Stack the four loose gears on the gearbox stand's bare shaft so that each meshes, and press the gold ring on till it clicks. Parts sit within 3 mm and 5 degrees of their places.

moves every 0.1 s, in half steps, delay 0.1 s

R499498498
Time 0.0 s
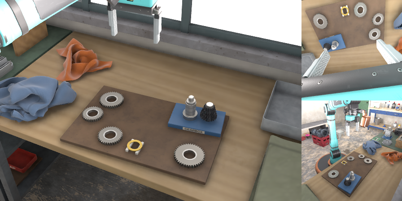C539 R486627471500600500406500535110

R489512501502502499500
R478536507508506494500
R462562513515512489500
R449582514523518483500
R447590516528522480500
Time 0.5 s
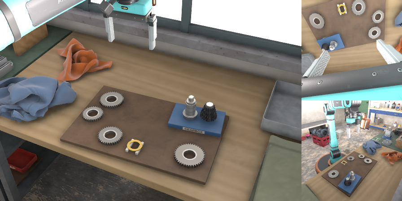C539 R481635473505600506409502541110

R447590516531524477483
R451584517531524475500
R453580515531524475500
R453576513531524477500
R456576512532526477500
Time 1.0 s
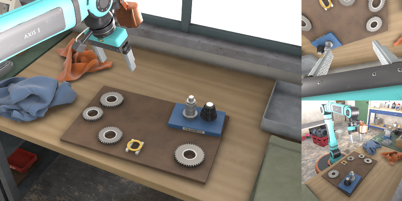C539 R471654476525594524418507557093

R455576514532526477500
R453576513532524477500
R451578515531524477500
R451582515531524477500
R447590516531524477500
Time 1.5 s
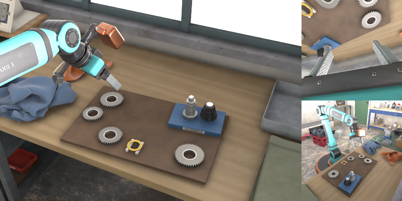C539 R461671479546581537432505573093

R444596517531522477500
R437598520525518482500
R435598523517514488500
R444590525510508494500
R463578524505504497500
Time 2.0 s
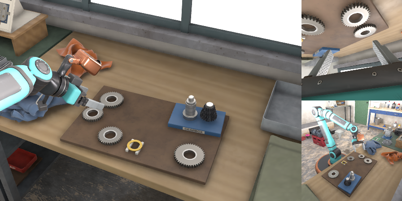C539 R449692484561567542442501582093

R483554518
hold
hold
hold
R500498498
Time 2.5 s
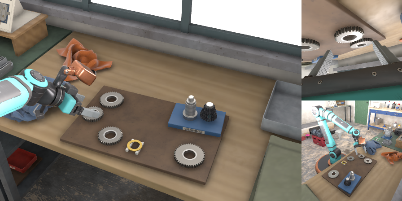C539 R446699486561567543443500582093

hold
hold
hold
R499496496
hold
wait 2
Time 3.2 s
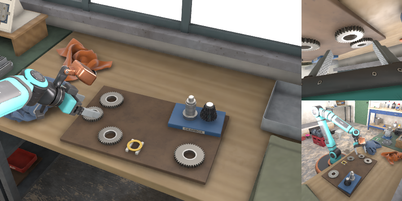C539 R447699486561567543443500582093

R502500500
R507514504
R512528509500500500492
R512536509
R511534507
R507526504
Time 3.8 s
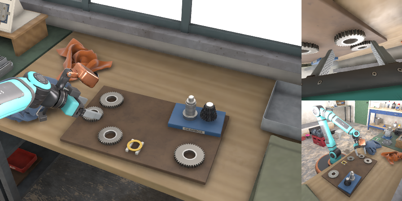C539 R448703488561567543443500582085

R504516501
hold
hold
hold
R500500498500500500476
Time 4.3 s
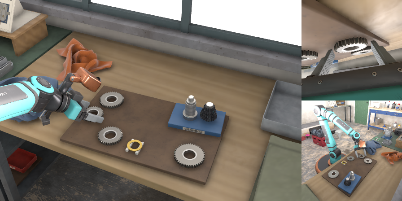C539 R449706488561567543443500582085

hold
hold
R499498498
R500494498
R504476499
R517454498
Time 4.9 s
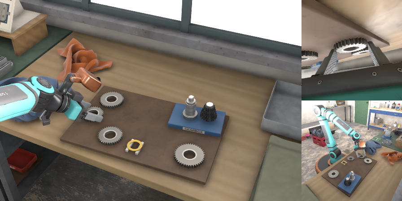C539 R449706488561567543443500582071

R549438494500504500500
R583436490502508500500
R610442488502514499500
R620446489500518498500
R625450488500522498500
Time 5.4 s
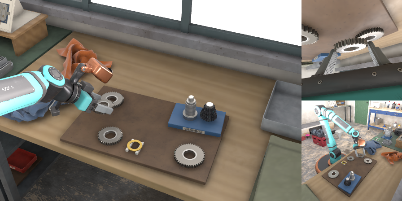C539 R464695487562567540447499584071

R627450486500524498500
R627450486500526498500
R627450486499526498500
R625452488499526498500
R627452488500526498500
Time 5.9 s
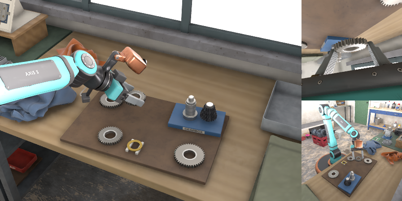C539 R490686485568567528462500592071

R625450486500524498500
R625452486500522498500
R625468488500518498500
R620484489500514498500
R601506490
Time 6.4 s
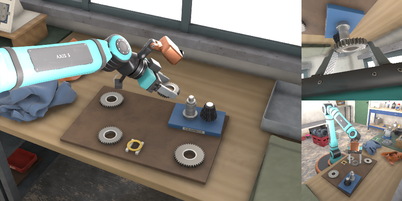C539 R517677482572567518477500597071

R576518492
R541520494
hold
R502500499
R498496500
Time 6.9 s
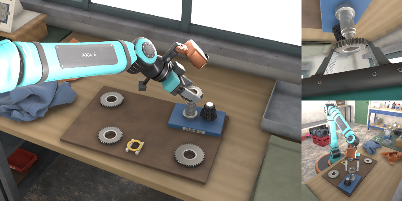C539 R530681481573567516479500598071

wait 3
R496494499
R494494499
hold
R496496499
hold
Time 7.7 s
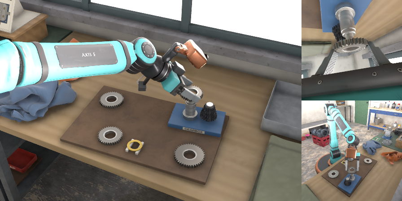C539 R530680481573567516479500598071

hold
R498508500
R498520500
R498530500
R498532500
R498532500
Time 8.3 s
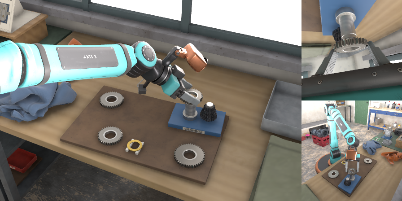C539 R530685481573567516479500598071

R498532500
R498532500
R496532499
R496532499
R496532499
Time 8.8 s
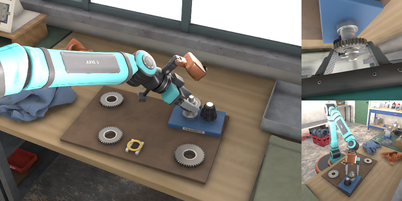C539 R530693481573567516479500598071

R498530500
R498526500
R498518500
R496512499
hold
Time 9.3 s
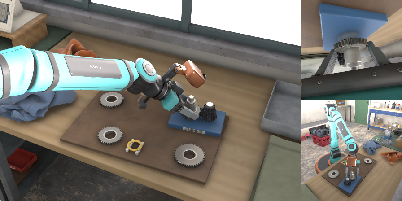C539 R530699481573567516479500598071

hold
hold
R498498500500500500510
hold
hold
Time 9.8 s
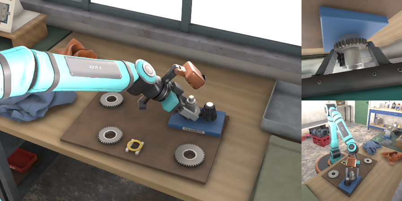C539 R530699481573567516479500598081

hold
R495496497
R479482495
R455466489500500500518
R428452482
R407452477
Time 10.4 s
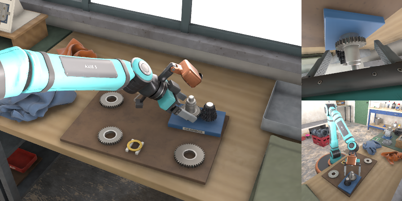C539 R524695480573567516479500598099

R392468469500502502500
R383486467
R380502462499502504500
R380506462
R380508460499502504500
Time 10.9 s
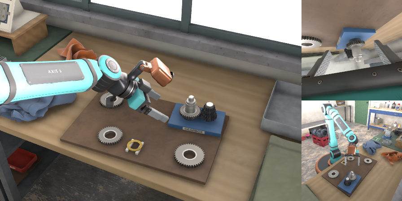C539 R500692473572567515480500598099

R378510459499502504500
R378510459499502504500
R380510460499502504500
R382510460499502504500
R390514462
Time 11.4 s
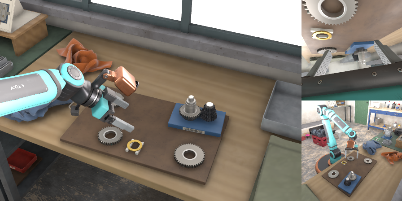C539 R474694465572568513482500598099

R417524471
R447532481
R478526490
R491516496
hold
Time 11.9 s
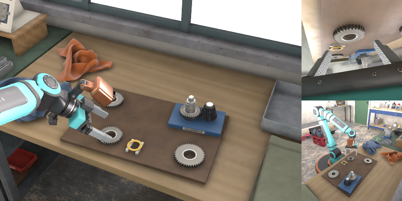C539 R463699461571569513482500598099

R498500500500500502500
hold
hold
R508512500
R516526502500500500492
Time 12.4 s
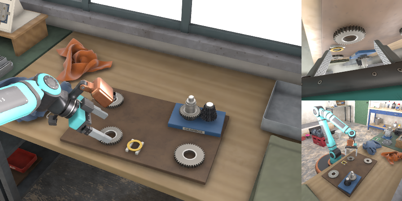C539 R463699461571570513482500598099

R520536503
R516534502
R508526500
R504518499
hold
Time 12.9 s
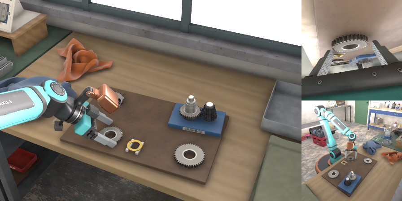C539 R466706462571570513482501598091

hold
hold
R499498498502500500476
hold
hold
hold
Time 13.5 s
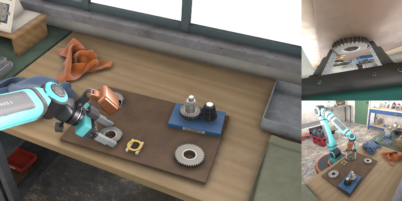C539 R466707461570570513482500598078

R500494498
R506476500
R516454504
R544436513
R573432522
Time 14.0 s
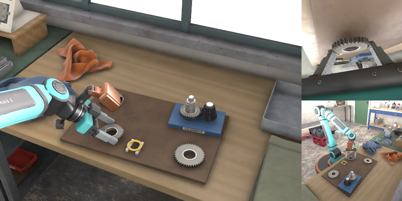C539 R469701462570570513482500598078

R598434530
R609438533499498498500
R613440534
R614442532
R614442532500498498500
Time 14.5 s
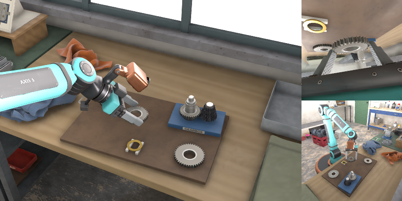C539 R491689469570570513481500598078

R613442534
R613442534500498498500
R613446534500498498500
R613460534
R609480533500498498500
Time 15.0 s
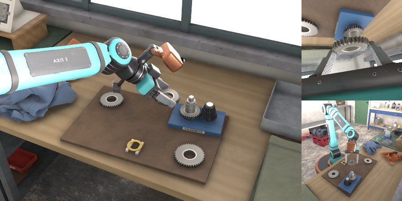C539 R516678477570570514480500598078

R592504527
R569518521
R539518510
R516508504
R502500500
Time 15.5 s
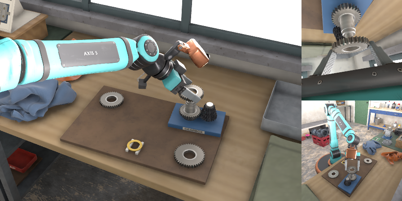C539 R530681481570570515479500598078

hold
hold
R496508499
R496520499
R496530499
R498532500
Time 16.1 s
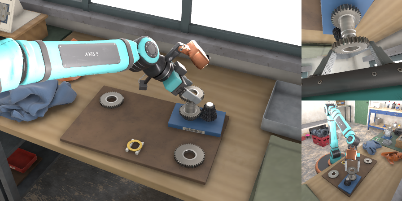C539 R530683481570570515479500598078

R498532500
R496534499
R496534499
R496532499
R498528500
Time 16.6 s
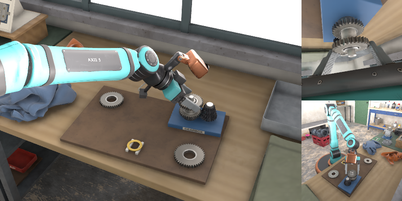C539 R530691481570570515479500598078

R499526498
R499520498
R499512498
R496504499
hold
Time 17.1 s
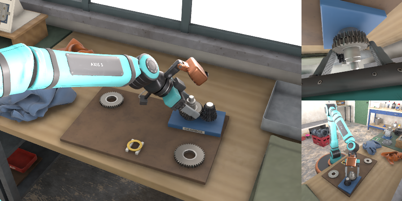C539 R530696481570570515479500598078

hold
hold
R498498500500500500510
hold
hold
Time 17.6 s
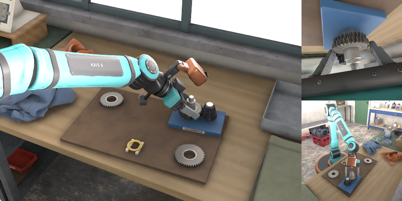C539 R530697481570570515479500598088

hold
R497494497
R481478495
R460460494500498500518
R427456504500494498500
R401466517500488498500
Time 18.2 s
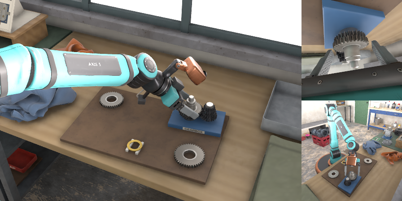C539 R526693481570570515479500598106

R383486531502482499500
R377500540502478499500
R376508543503474497500
R375510545501474496500
R375512545503472497500
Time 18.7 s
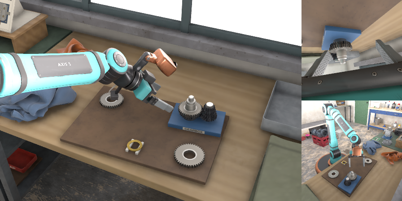C539 R502691488569568525465500594106

R373510545502472499500
R373512545502472499500
R374512543502472499500
R378512544502474499500
R387514542502478499500
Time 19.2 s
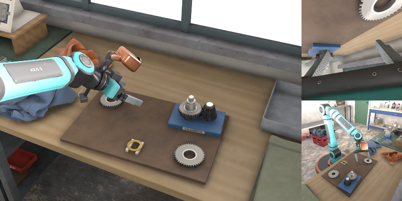C539 R476694497564566539448500585106

R412522540502484500500
R444532534
R474528522500494502500
hold
hold
